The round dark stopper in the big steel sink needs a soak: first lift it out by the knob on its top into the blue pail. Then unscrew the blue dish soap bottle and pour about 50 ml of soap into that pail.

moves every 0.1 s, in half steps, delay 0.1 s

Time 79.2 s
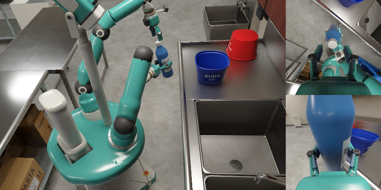C543 R515712552570498571571487430068e487650479 L504666549520598502546493411064e431643532

L498496498
L497494496
hold
hold
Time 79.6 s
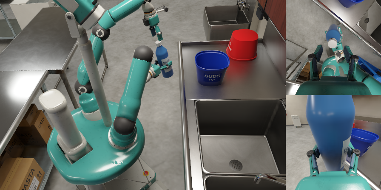C543 R515712552570498571571487430068e487650479 L504666549520598502546493411064e431643532

hold
L498504500500500500497
L498512502500500500494
L501524504
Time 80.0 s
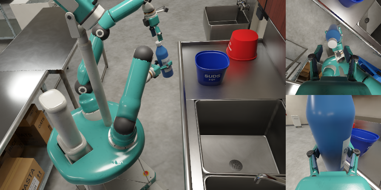C543 R515713552570498571571487430068e487650479 L504667549520598502546493411063e431643532

L503534504500500498495
L504534501
L504526499
L504514499500500500497
